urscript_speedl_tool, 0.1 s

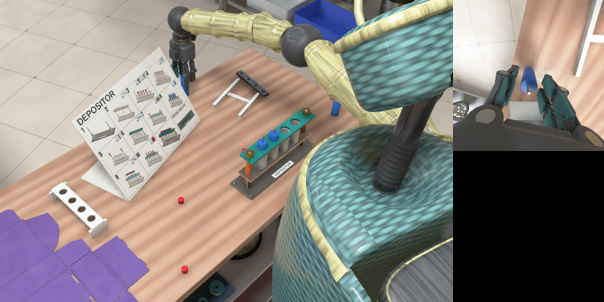R -141 1016 1362, 0 100 1, 71 1 -70, 47. Base. Camera 1106, 1 72 69, 100 -2 0

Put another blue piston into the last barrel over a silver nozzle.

speedl(in_tool([0.002, -0.002, 0.005, -0.07, 0.06, 0.00]), a=5)
rq_move(239)
set_base([0.000, 0.000, 0.00])
